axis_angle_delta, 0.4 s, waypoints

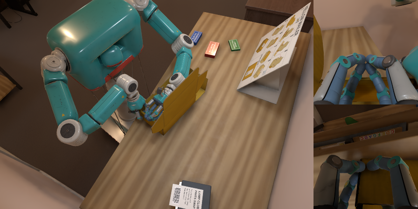R 393 -128 29, 14 0 -99, 70 71 10, 7, tips 0 -11 115, 12 0 116, 0 10 115, -22 0 120. L 476 -147 106, -3 -98 -19, -72 -11 69, 4, tips 0 10 123, 9 0 123, 0 -8 123, -7 0 123. Base. Camera 890 -416 939, -43 34 -83, 75 66 -12

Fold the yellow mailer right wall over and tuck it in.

right position: 0.3 -0.1 0.2; rotation: 0.64 -0.60 -0.48 0.4; gripper: 0.0; thumb: 0.0 0.3 -0.2; index: -1.6 0.0 -1.1; middle: 0.0 -1.2 -0.7; ring: 2.6 0.0 -1.7
left position: -0.1 -0.1 -0.9; rotation: 0.99 0.14 -0.01 0.5; gripper: 1.0; thumb: 0.0 0.0 0.0; index: 0.0 0.0 0.1; middle: 0.0 -0.6 0.2; ring: -0.8 0.0 0.3
base: 0.0 0.0 0.0
